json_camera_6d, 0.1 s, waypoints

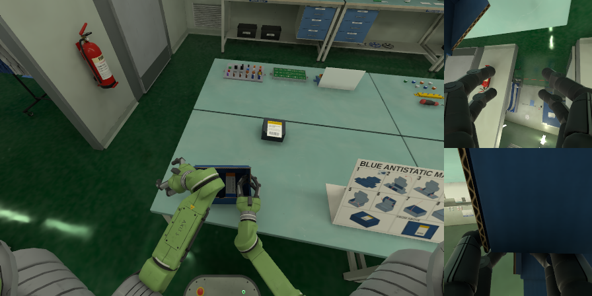R 112 132 818, 9 -78 63, -100 -9 3, 0, tips 20 -6 142, 18 3 142, -18 5 143, -18 -7 145. L -187 99 704, -59 2 81, -53 75 -40, 65, tips 19 41 146, 18 -40 146, -18 -41 147, -18 41 146. Base. Head 0 52. Camera 1660, 0 -62 -78
{"right": {"position": [0.112, 0.132, 0.818], "rotation": [-0.032, 0.626, 0.779, -0.996, -0.087, 0.029], "gripper": 0.000, "thumb": [0.020, -0.006, 0.142], "index": [0.018, 0.003, 0.142], "middle": [-0.018, 0.005, 0.143], "ring": [-0.018, -0.007, 0.145]}, "left": {"position": [-0.187, 0.099, 0.704], "rotation": [0.615, 0.659, 0.432, -0.526, 0.752, -0.397], "gripper": 0.065, "thumb": [0.019, 0.041, 0.146], "index": [0.018, -0.040, 0.146], "middle": [-0.018, -0.041, 0.147], "ring": [-0.018, 0.041, 0.146]}, "base": [0.000, 0.000, 0.000], "head": [0.001, 0.902]}

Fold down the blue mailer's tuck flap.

{"right": {"position": [0.112, 0.131, 0.817], "rotation": [-0.032, 0.621, 0.783, -0.996, -0.089, 0.030], "gripper": 0.000, "thumb": [0.019, 0.019, 0.126], "index": [0.018, -0.033, 0.112], "middle": [-0.018, -0.033, 0.112], "ring": [-0.018, 0.034, 0.112]}, "left": {"position": [-0.185, 0.062, 0.693], "rotation": [0.872, 0.311, 0.379, -0.154, 0.908, -0.390], "gripper": 0.066, "thumb": [0.019, 0.041, 0.146], "index": [0.018, -0.041, 0.146], "middle": [-0.018, -0.041, 0.147], "ring": [-0.018, 0.041, 0.146]}, "base": [-0.001, 0.000, 0.000], "head": [0.003, 0.902]}
